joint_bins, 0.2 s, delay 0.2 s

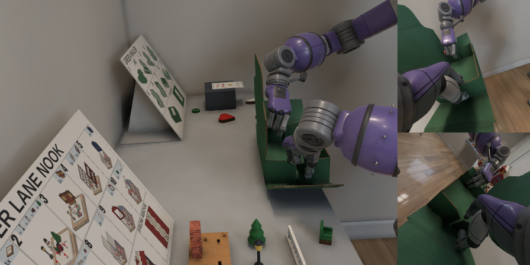R joints 69 45 -55 92 88 -56 -66, 512 -133 811, 23 5 -97, 2 100 6, 19, tips 17 20 106, 17 66 108, 7 43 64, -10 41 63. L joints 62 31 -38 86 82 -75 -49, 481 85 811, -13 -13 -98, -19 98 -11, 0, tips 14 -40 124, 24 -51 125, 7 -54 126, -10 -43 55. Torso joints 421. Base. Camera 707 864 1273, 2 -92 -40, -100 1 -7

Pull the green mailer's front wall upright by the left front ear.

131 131 130 134 128 125 134 39 128 130 128 128 128 128 128 129 131 128 128 129 128 128 128 129 128 128 128 0 128 128 128 128 128 128 128 128 128 128 128 128 128 128 128 128
